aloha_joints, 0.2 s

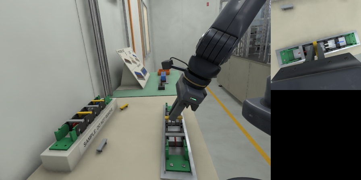R joints -15 30 106 135 -35 65, 497 24 952, 37 -32 -87, -29 -93 22, 12. Torso joints 523. Base. Camera 641 441 1179, -8 -95 -30, -99 12 -11
[-0.262, 0.517, 1.855, 2.356, -0.611, 1.137, 0.11, 0.523, 0.000, 0.000, 0.000]

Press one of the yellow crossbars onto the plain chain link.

[-0.264, 0.521, 1.863, 2.340, -0.603, 1.162, 0.00, 0.523, 0.000, 0.000, 0.000]
